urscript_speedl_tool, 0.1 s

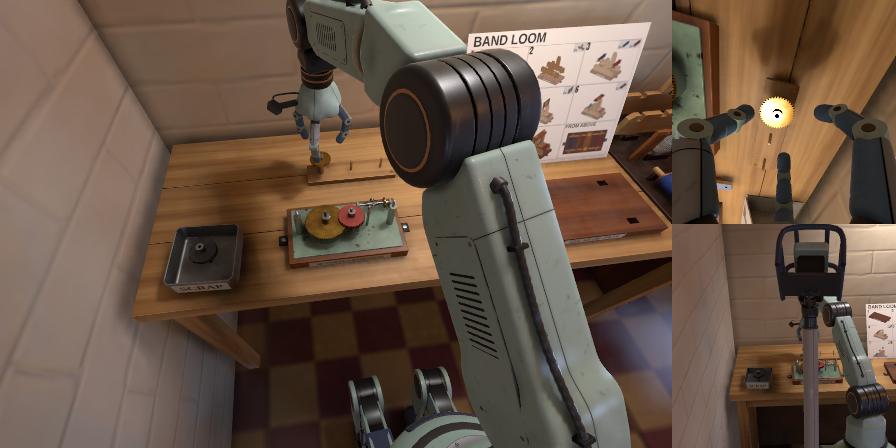R -35 474 540, 0 100 0, 15 0 99, 76, tips 0 -46 147, 40 23 146, -39 23 147. Base. Camera 575, 0 83 56, 100 0 0

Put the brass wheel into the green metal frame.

speedl(in_tool([-0.001, -0.001, 0.005, 0.00, 0.00, 0.00]), a=5)
rq_move(118)
set_thumb([0.000, 0.000, 0.000])
set_index([0.000, 0.000, 0.000])
set_middle([0.000, 0.000, 0.000])
set_base([0.000, 0.000, 0.00])
